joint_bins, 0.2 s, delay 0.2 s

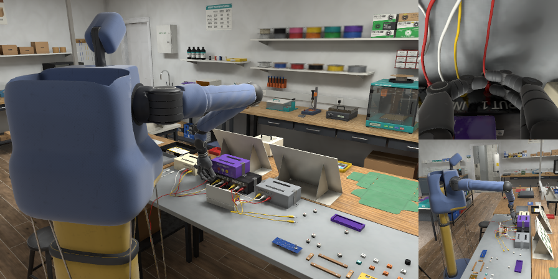R joints 89 33 -123 96 -58 -17 98, 790 -245 31, 19 -12 -97, 59 81 1, 0, tips 0 -14 159, 15 3 159, -15 13 160. Torso joints 908. Base. Camera -1071 -642 890, 93 19 -30, 20 -98 -1

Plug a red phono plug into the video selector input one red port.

131 127 125 130 129 129 130 0 128 128 128 128 128 128 128 128 128 126 128 128 128
